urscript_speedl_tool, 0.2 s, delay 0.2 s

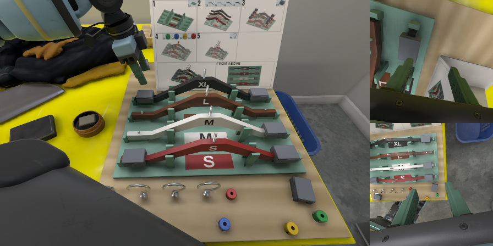R 301 -45 224, -10 97 20, 98 7 18, 46. L -127 305 430, 21 98 1, -6 0 100, 60. Base. Head 26 52. Camera 413, 0 79 61, 100 0 0

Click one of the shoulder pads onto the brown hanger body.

speedl(in_tool([0.000, 0.000, 0.000, 0.00, 0.00, 0.00]), a=5) # right
rq_move(148) # right
speedl(in_tool([0.035, 0.222, 0.037, -0.05, -0.09, -0.21]), a=5) # left
rq_move(115) # left
set_base([0.000, 0.000, 0.00])
set_head([0.00, 0.00])
